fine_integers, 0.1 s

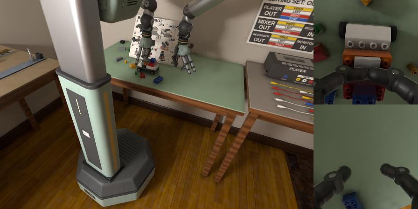R 421 -204 816, 1 0 -100, -27 -96 0, 38, tips 0 -29 144, 23 101 130, 0 27 146, -23 101 131. L 373 14 819, 0 1 -100, 98 18 0, 0, tips 0 12 128, 23 -98 133, 0 -4 130, -23 -103 129. Base. Camera -510 -574 1299, 68 37 -63, 52 -85 7
42142,-20414,81583,31125,-4262,106,3807,0,-2861,14449,2303,10135,13037,0,2716,14620,-2303,10072,13092,37309,1398,81860,-20052,-24159,-98,0,0,1211,12847,2303,-9780,13335,0,-435,12961,-2303,-10260,12903,0,0,0

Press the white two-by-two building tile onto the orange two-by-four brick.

42154,-20419,81555,31125,-4261,100,3820,0,-2873,14442,2303,10262,12916,0,2690,14624,-2303,10302,12868,37175,1667,80605,-20035,-24148,-99,0,0,831,12905,2303,-10228,12893,0,-383,13054,-2303,-10298,12889,4,-14,0
